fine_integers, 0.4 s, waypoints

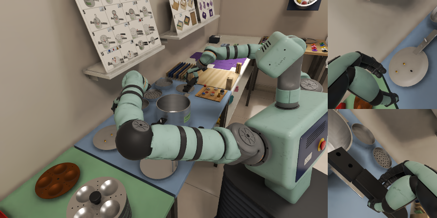R 640 -107 169, -2 0 -100, 91 42 -2, 31, tips 13 17 104, 18 59 106, 3 60 105. L 539 388 217, 0 0 -100, -91 -42 0, 44, tips 12 -11 105, 17 -67 105, 3 -68 105. Base. Camera -109 621 685, 68 -47 -56, -59 -80 -5
63966,-10735,16881,-16855,-26350,151,3055,1296,1656,10444,1818,5921,10561,344,6021,10515,53894,38810,21674,-26451,16862,-28,4398,1210,-1083,10479,1749,-6730,10531,321,-6752,10533,0,0,0

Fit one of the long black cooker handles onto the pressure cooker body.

67049,-10586,15014,-17053,-26336,-32,1566,1385,2791,10259,1774,5283,10399,351,5700,10446,53910,38844,21648,-26455,16865,-26,4387,1223,-1085,10478,1745,-6660,10530,324,-6762,10532,-11,18,-1
